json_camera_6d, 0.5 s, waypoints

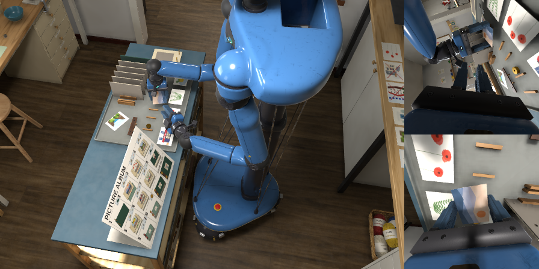R -222 -197 1857, 1 53 85, -99 11 -6, 71. L -173 -115 1689, -50 -64 59, -34 77 55, 22. Base. Camera 1510, 1 -54 -84
{"right": {"position": [-0.222, -0.197, 1.857], "rotation": [0.120, 0.843, -0.524, -0.993, 0.107, -0.057], "gripper": 0.071}, "left": {"position": [-0.173, -0.115, 1.689], "rotation": [0.800, -0.071, 0.596, -0.338, 0.767, 0.545], "gripper": 0.022}, "base": [0.000, 0.000, 0.000]}

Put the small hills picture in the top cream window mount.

{"right": {"position": [-0.185, -0.344, 1.922], "rotation": [0.665, 0.649, -0.370, -0.747, 0.580, -0.325], "gripper": 0.069}, "left": {"position": [-0.220, -0.164, 1.714], "rotation": [0.813, 0.085, 0.576, -0.292, 0.915, 0.277], "gripper": 0.022}, "base": [0.000, 0.000, 0.000]}
